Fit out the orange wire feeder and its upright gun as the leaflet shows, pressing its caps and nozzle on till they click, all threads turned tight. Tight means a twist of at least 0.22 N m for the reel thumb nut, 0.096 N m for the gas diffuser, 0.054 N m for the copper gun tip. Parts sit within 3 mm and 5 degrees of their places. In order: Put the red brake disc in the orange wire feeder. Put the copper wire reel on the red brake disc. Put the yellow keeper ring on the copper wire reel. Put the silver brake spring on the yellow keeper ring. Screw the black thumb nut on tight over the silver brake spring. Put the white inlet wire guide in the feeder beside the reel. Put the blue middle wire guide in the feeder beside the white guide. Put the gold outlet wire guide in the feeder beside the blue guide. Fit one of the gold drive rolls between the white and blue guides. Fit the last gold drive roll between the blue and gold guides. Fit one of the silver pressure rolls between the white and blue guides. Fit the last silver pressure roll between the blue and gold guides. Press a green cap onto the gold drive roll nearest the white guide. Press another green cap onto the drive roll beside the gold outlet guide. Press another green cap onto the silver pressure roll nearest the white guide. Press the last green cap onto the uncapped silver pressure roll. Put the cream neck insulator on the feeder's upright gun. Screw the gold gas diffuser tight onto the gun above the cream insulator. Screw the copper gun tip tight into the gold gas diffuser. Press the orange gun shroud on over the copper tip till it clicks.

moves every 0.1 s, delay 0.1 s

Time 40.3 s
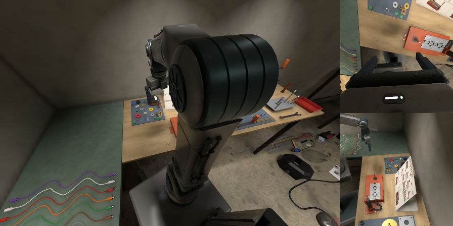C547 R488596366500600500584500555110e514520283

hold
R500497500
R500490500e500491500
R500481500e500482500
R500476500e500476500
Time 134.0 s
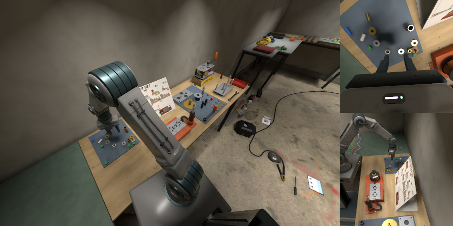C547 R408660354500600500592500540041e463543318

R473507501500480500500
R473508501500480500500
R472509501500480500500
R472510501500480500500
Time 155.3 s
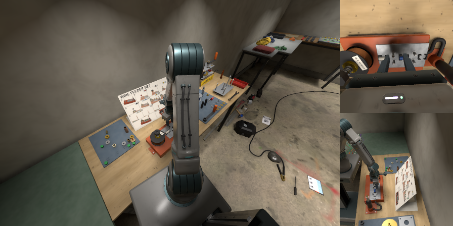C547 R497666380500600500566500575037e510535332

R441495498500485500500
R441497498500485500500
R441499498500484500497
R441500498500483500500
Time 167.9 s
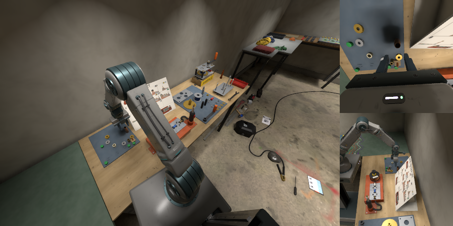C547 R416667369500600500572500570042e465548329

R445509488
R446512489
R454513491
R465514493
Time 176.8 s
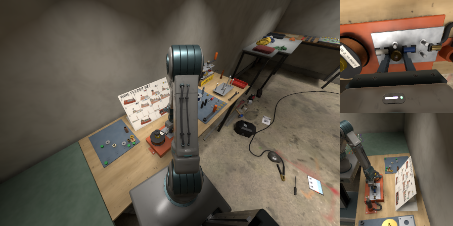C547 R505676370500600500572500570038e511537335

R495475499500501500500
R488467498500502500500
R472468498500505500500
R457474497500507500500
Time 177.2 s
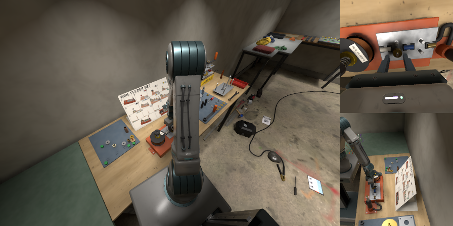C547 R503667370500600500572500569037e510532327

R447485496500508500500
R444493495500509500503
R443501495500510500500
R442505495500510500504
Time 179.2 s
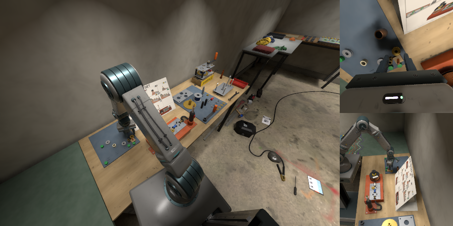C547 R428678363500600500594500533041e465548327

hold
R501504499
R501510499
R501517498
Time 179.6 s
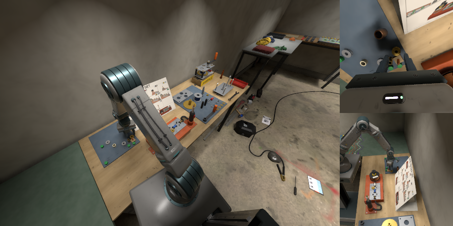C547 R428679362500600500594500533041e464548327

R500520499
R500519499
R500513500
R500508500
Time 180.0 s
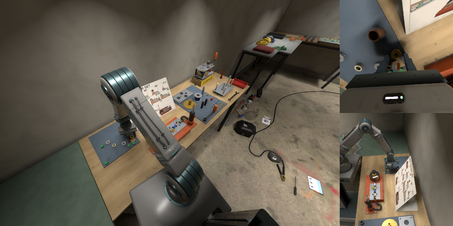C547 R428687362500600500594500533041e461552330

hold
R500502500
hold
R500500500500500500473
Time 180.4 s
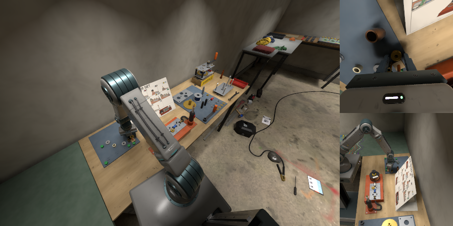C547 R428688362500600500594500533041e460554330

hold
hold
hold
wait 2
R501493500
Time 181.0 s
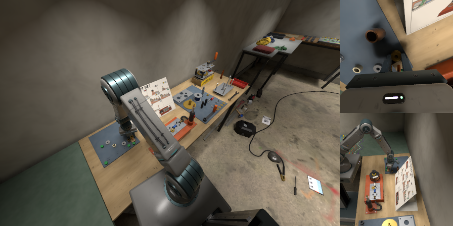C547 R428688362500600500594500533026e460554330

R502486500
R510477502500499500500
R521473505500498500500
R535472508500496500500
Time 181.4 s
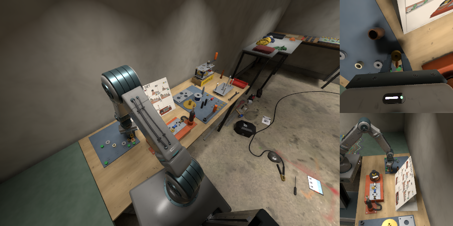C547 R431682363500600500594500534026e463550329

R546474510500494500500
R552478511500493500500
R554482511500493500500
R554485512500492499500
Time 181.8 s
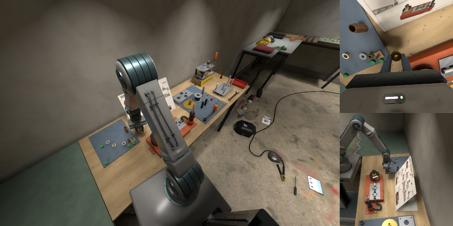C547 R449672367499600500591500541026e477541328

R554486512500492499500
R555487512500491500500
R555488512500491500500
R556489512499491500500
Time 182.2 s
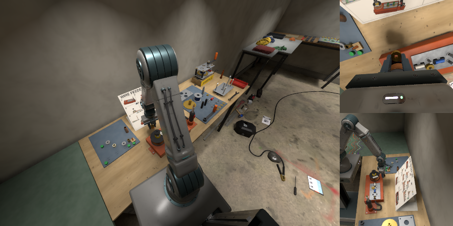C547 R471667372499600500585500552026e492535328

R555490512500492499500
R556492512500492499500
R556493512500492500500
R556495512500492500500
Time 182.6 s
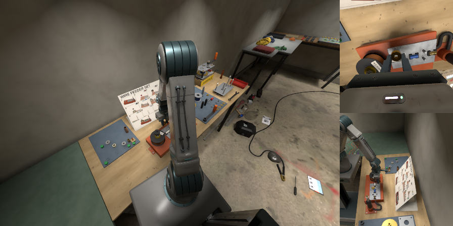C547 R493663377500600500579500562026e505532328

R554498512500493500500
R546503510500494499500
R536507508500496499500
R524510505
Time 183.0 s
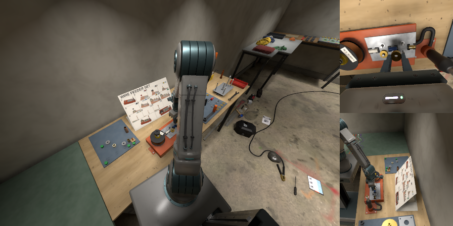C547 R513663382500600500573500569026e516533329

R514510503
R506508501
R502505501
R500502500
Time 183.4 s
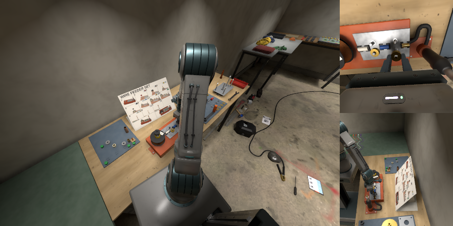C547 R519667383500600500572500569026e519535332

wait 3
R500500500
hold
hold
R500501500
R500504500500499501500
R499505500
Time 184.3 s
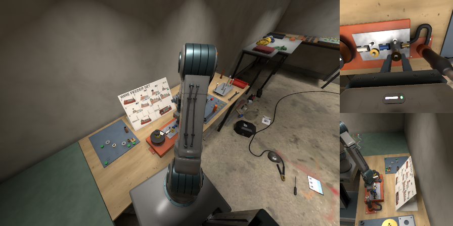C547 R519667383500600500572500569026e519536333

R500506500
R500505500
R500506500
R500505500
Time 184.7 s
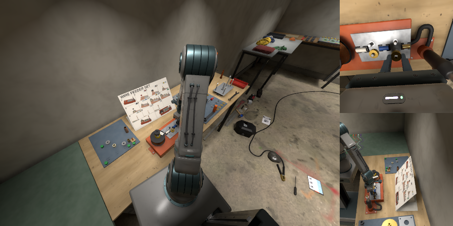C547 R519669383499600500571500570026e520537335

R500505500
R500505500
R500506500
R500506500
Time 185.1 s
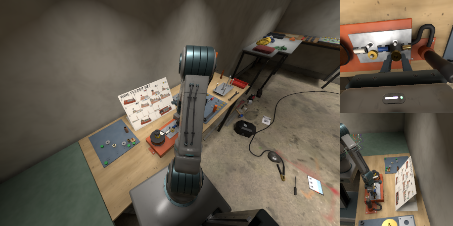C547 R519672383499600500571500570026e520538337

R500505500
R500505500
R500506500
R500506500
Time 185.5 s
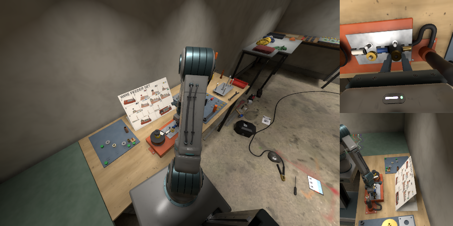C547 R519674383499600500571500570026e520539338

R500506500
R500504500
hold
hold
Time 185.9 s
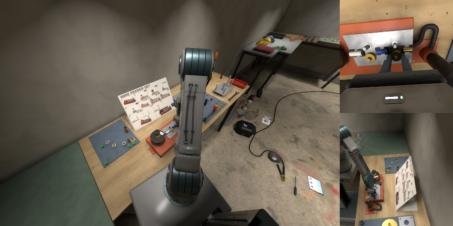C547 R519676383499600500571500570026e520540340

R500500500
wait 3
R500501500500500500511
R500500500
R500495500
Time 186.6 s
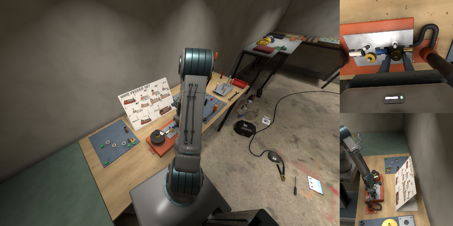C547 R518676383499600500571500570037e520540340

R499487499
R495476498
R488470496500499500500
R474470492500497500500
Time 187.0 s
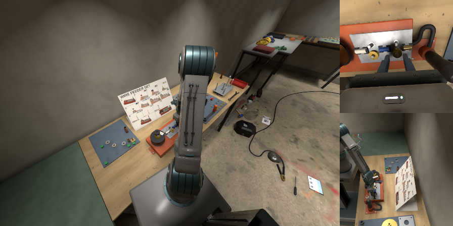C547 R517669383499600500571500570037e520538336

R460475488500495500500
R451483485500494500500
R448490484500494500500
R448496484500494500500
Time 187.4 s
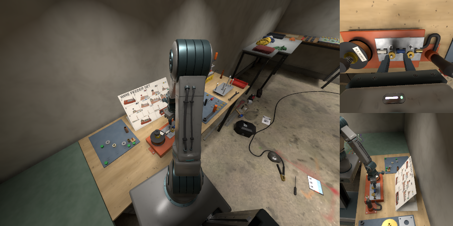C547 R501661378500600501566500575037e513531327

R447499483499494500503
R447502483499493500500
R447503484500493500500
R447505484500493500500
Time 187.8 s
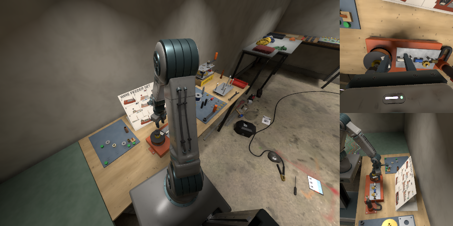C547 R480660370500600500559500581040e504530324

R447506484500493500500
R447507484500493501500
R448507484500493501500
R448508483500493500500
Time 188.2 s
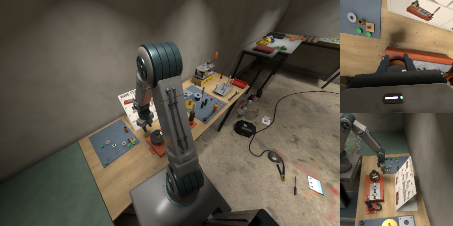C547 R459663364500600500551500586040e494532324

R448509484500493500500
R448510484500493500500
R449511485500494500500
R449514484500494500500
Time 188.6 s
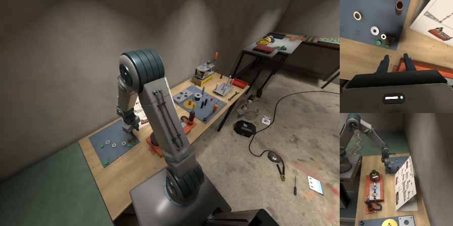C547 R438666357500600500543500590040e482537325

R451516485500495501500
R459517487500496501500
R469517491500497501500
R481515494500498500500
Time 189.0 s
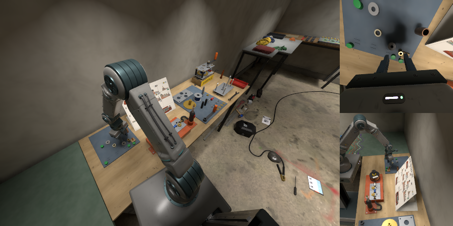C547 R420673351500600500537500593040e469544325

R489513497
R496508499
R499505499
R500502500
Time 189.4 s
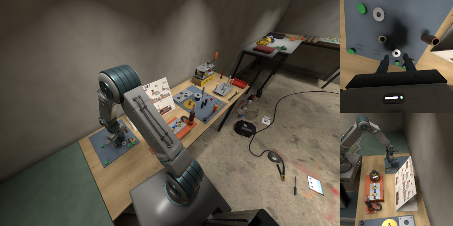C547 R416678350500600500536500593040e463548326

hold
R500501500
hold
hold
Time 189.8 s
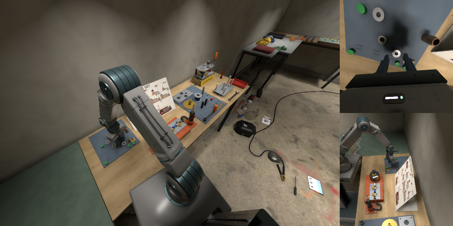C547 R416678350500600500536500593040e463549327

hold
R500504500
R500510500
R500517500
R500521500
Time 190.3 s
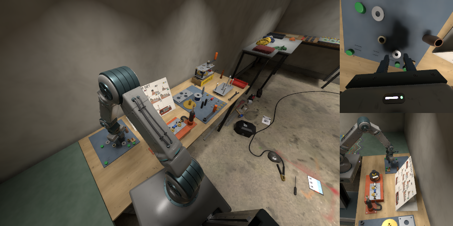C547 R416681350500600500536500593040e462550327

R500518500
R501513500
R501507500
R501505500
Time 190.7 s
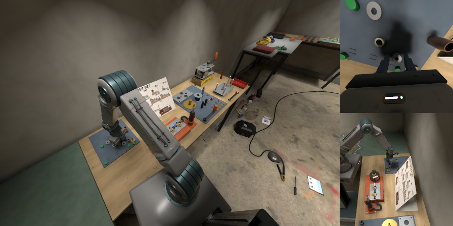C547 R416687349500600500536500593040e459554329

hold
hold
R500499500500500500474
hold
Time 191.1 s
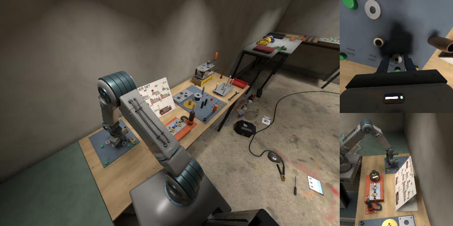C547 R416688349500600500536500593040e458555329

hold
hold
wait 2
R500493500
R501485501
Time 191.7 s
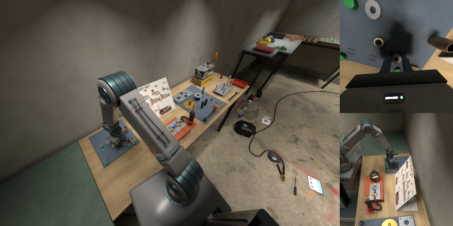C547 R416688349500600500536500593028e458555329

R505473502500501500500
R513466504500502500500
R525461508500504500500
R537462511500506500500
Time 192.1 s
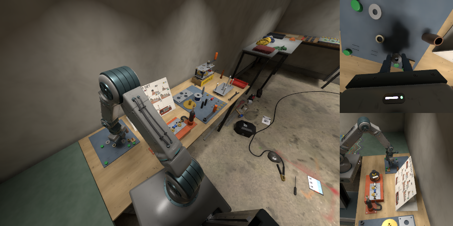C547 R418679350500600500537500593028e464549327

R546467514499507500500
R550473516500508500500
R552479518500508500500
R554482518500508499500
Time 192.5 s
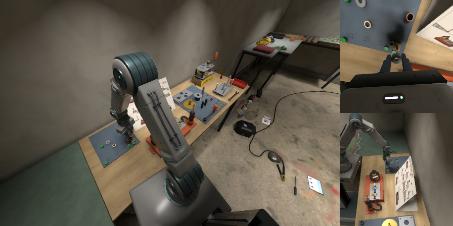C547 R435665356499600500545500589028e479537324

R555484518499509499500
R555486518500509500500
R555488517500509500500
R556490517500508500500
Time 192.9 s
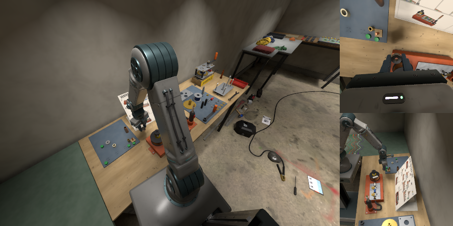C547 R456659363500600500556500583028e492532321

R556493518500508500500
R556496519500508500500
R556502519500508499500
R553509518500507499500
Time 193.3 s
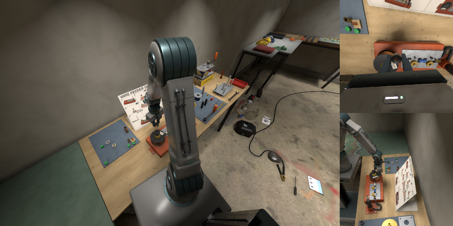C547 R479656371499600500565501576028e503529320

R542517514500506500500
R530521509500504500500
R516520505
R507517502
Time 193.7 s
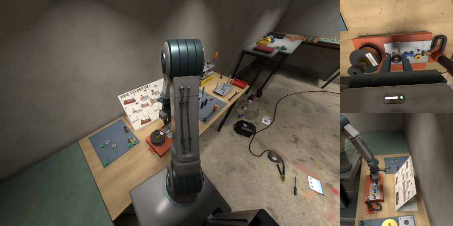C547 R496662377499600500571501570028e508532326

R502511501
R500506500
R500502500
hold
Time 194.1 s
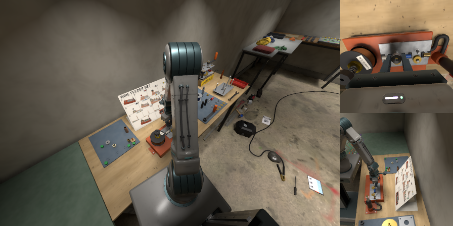C547 R498667377500600500571500570028e509534331

hold
R500500500500501500500
hold
hold
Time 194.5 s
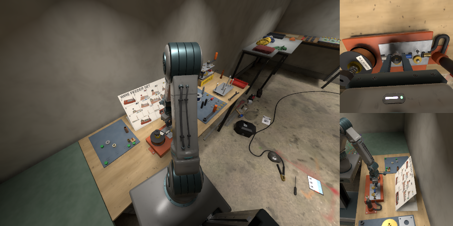C547 R498667377500600500572500570028e509534331

hold
R500501500
R500503500
R500505500
R500506500
R500506500
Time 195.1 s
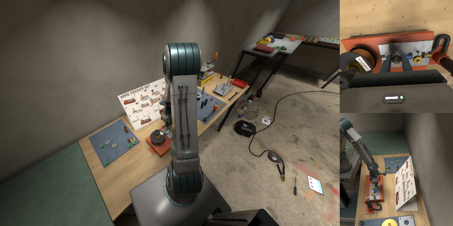C547 R498668377500600500572500570028e508535332

R500505500
R500505499
R500505499
R500506500
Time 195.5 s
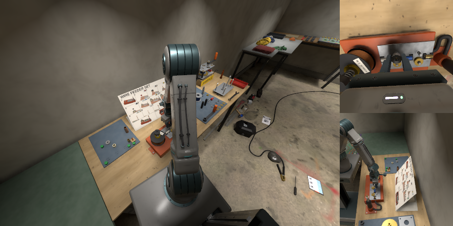C547 R498670377500600500572500570028e508536334

R500506500
R500506500
R500505500
R500505500
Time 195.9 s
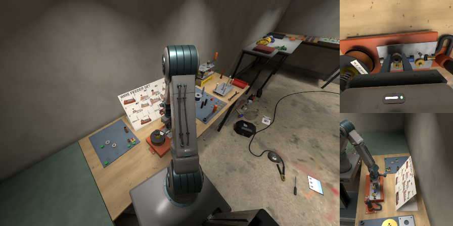C547 R498673377500600500572500570028e508537335

R500505500
R500506500
R500505500
R500504500
